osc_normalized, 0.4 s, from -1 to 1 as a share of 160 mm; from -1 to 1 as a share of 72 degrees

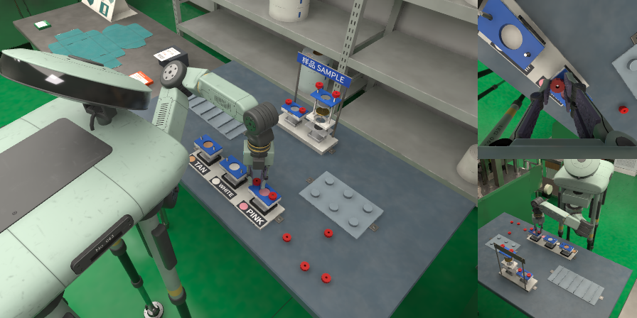R 454 -193 101, 0 0 -100, 57 -82 0, 23. Base. Camera -110 -538 899, 55 40 -73, 59 -81 0

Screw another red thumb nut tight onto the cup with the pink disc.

[0.003, -0.002, 0.000, 0.002, 0.000, -0.641, 0.74, 0.000, 0.000, 0.000]
